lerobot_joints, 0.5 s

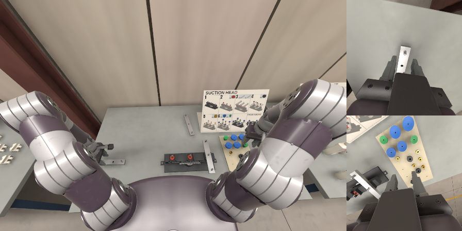R joints 43 8 25 112 0 36 -26, 297 -409 187, 0 0 -100, -29 -96 0, 40. L joints 40 32 20 119 0 9 48, 297 385 56, 0 0 -100, 100 -4 0, 42. Torso joints 765. Base. Camera 18 -4 785, 63 -3 -78, -5 -100 0
{"right_j1.pos": 42.9, "right_j2.pos": 7.7, "right_j3.pos": 25.0, "right_j4.pos": 111.5, "right_j5.pos": -0.4, "right_j6.pos": 35.7, "right_j7.pos": -25.7, "right_grip.pos": 43, "left_j1.pos": 39.8, "left_j2.pos": 32.2, "left_j3.pos": 20.4, "left_j4.pos": 118.5, "left_j5.pos": 0.0, "left_j6.pos": 9.2, "left_j7.pos": 48.2, "left_grip.pos": 45, "t1.pos": 764.9, "forward.pos": 0.0, "left.pos": 0.0, "turn_left.pos": 0.0}

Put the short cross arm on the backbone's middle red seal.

{"right_j1.pos": 42.9, "right_j2.pos": 7.8, "right_j3.pos": 25.0, "right_j4.pos": 111.5, "right_j5.pos": -0.4, "right_j6.pos": 35.7, "right_j7.pos": -25.7, "right_grip.pos": 43, "left_j1.pos": 40.1, "left_j2.pos": 37.3, "left_j3.pos": 22.4, "left_j4.pos": 115.3, "left_j5.pos": 0.0, "left_j6.pos": 5.3, "left_j7.pos": 47.8, "left_grip.pos": 45, "t1.pos": 764.9, "forward.pos": 0.0, "left.pos": 0.0, "turn_left.pos": 0.0}
